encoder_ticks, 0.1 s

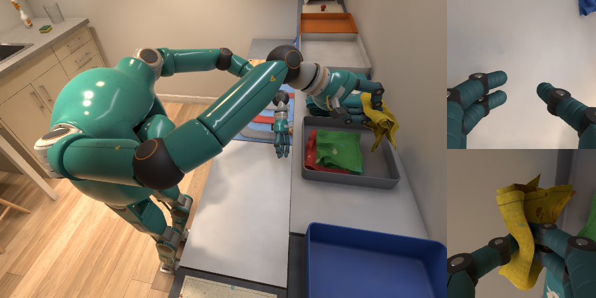R joints 107 40 -66 67 57 -62 -127, 727 -59 525, 86 15 -49, -50 0 -87, 0, tips 0 -7 142, 12 6 144, -12 6 144. L joints 68 57 -79 68 -45 49 -110, 555 195 89, 13 -67 -74, -36 -72 59, 31, tips 0 25 145, 12 -23 147, -12 -23 146. Torso joints 485. Base. Camera 526 -557 877, -20 67 -71, 97 22 -7
3268,2506,1301,2815,2699,1345,601,0,0,-7,142,12,6,144,-12,6,144,2824,2695,1148,2822,1535,2601,801,31,0,25,145,12,-23,147,-12,-23,146,485,0,0,2048

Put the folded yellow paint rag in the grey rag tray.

3261,2506,1299,2819,2693,1349,607,0,0,13,130,12,-11,136,-12,-11,135,2824,2694,1148,2822,1535,2601,801,31,0,25,145,12,-24,147,-12,-24,146,485,0,0,2048
